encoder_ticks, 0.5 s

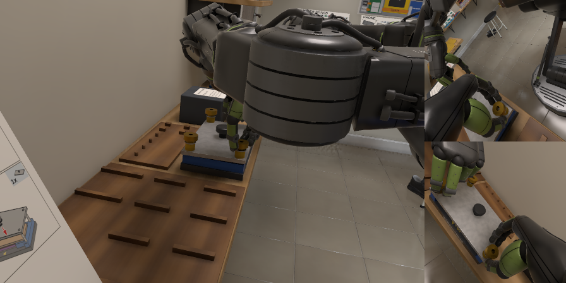R joints 81 58 -79 137 57 -76 61, 392 -145 74, -1 0 -100, 94 35 -1, 30, tips 13 22 125, 24 67 125, 6 67 125, -9 41 57, -22 41 52. L joints 88 34 -87 100 119 -70 -56, 390 35 77, -1 0 -100, 46 89 0, 28, tips 17 -23 124, 24 -65 125, 6 -66 124, -10 -41 56, -22 -41 51. Torso joints 332. Base. Camera 330 717 327, 15 -92 -35, -98 -20 10
2965,2709,1146,3611,2700,1181,2737,30,13,22,125,24,67,125,6,67,125,-9,41,57,-22,41,52,3052,2437,1057,3191,3401,1253,1413,28,17,-23,124,24,-65,125,6,-66,124,-10,-41,56,-22,-41,51,332,0,0,2048

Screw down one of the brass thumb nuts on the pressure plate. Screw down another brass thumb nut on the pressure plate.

2960,2755,1158,3459,3083,1378,2003,32,15,22,125,24,69,125,6,70,125,-10,41,61,-22,41,55,3247,2513,825,3403,3131,1574,2085,31,15,-23,124,24,-69,125,6,-70,125,-10,-41,61,-21,-40,56,332,0,0,2048
